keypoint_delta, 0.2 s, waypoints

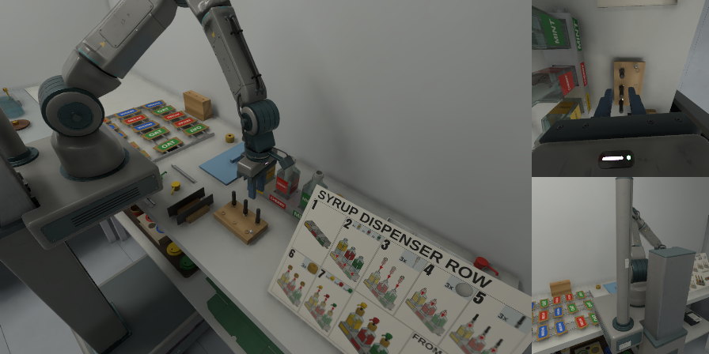R 5 501 536, 0 100 0, -58 0 -81, 29. Base. Camera 648, 4 64 76, 100 -6 0

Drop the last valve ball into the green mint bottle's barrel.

R495523464497500501502500497 B500500500
